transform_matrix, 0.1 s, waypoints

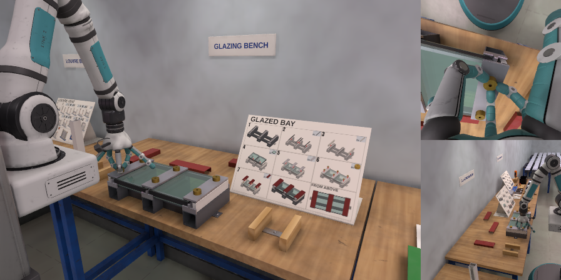R 386 90 95, 0 0 -100, 64 76 0, 21, tips 0 -19 133, 113 -36 129, 10 14 133, -12 16 133, -113 -37 129. Base. Camera -270 -730 512, 80 52 -30, 54 -84 -2
matrix: -0.765 0.644 0.001 0.386 0.644 0.765 -0.001 0.090 -0.001 0.000 -1.000 0.095; gripper: 0.021; thumb: 0.000 -0.019 0.133; index: 0.113 -0.036 0.129; middle: 0.010 0.014 0.133; ring: -0.012 0.016 0.133; little: -0.113 -0.037 0.129
base: 0.000 0.000 0.000

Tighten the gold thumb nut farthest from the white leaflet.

matrix: -0.761 0.649 -0.003 0.386 0.649 0.761 -0.002 0.090 0.001 -0.003 -1.000 0.095; gripper: 0.005; thumb: 0.000 -0.009 0.124; index: 0.110 -0.035 0.132; middle: 0.004 0.006 0.125; ring: -0.005 0.007 0.125; little: -0.109 -0.036 0.132
